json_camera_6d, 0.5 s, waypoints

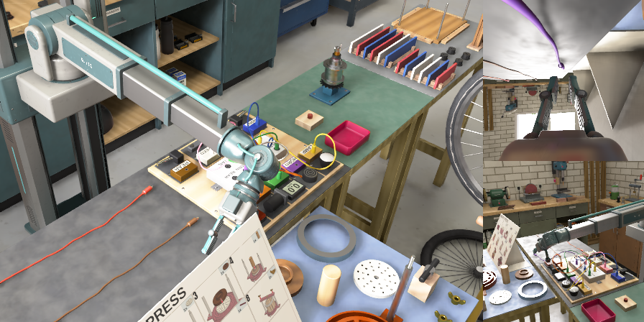R -61 202 1187, -48 86 -16, 83 38 -42, 20. Camera 960, 5 -77 -63
{"arm": {"position": [-0.061, 0.202, 1.187], "rotation": [0.298, 0.330, 0.896, 0.826, 0.382, -0.415], "gripper": 0.020}}

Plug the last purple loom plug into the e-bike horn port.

{"arm": {"position": [-0.080, 0.235, 1.194], "rotation": [0.244, 0.311, 0.919, 0.877, 0.334, -0.346], "gripper": 0.020}}
